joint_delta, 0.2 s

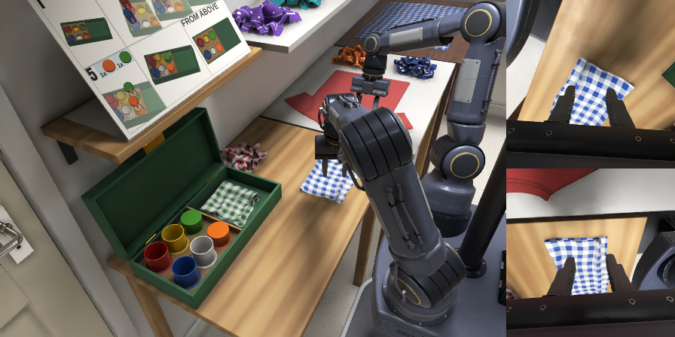R joints -22 4 -49 102 1 74 -118, 351 -342 115, 0 31 -95, -100 -1 0, 41. L joints -26 25 24 105 -23 62 -5, 341 -38 110, 5 -13 -99, 92 40 -1, 41. Torso joints 331. Base. Camera 93 744 802, 42 -65 -64, -87 -49 -8

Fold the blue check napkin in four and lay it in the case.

R512508495490514507479500 L485509479497498494572500
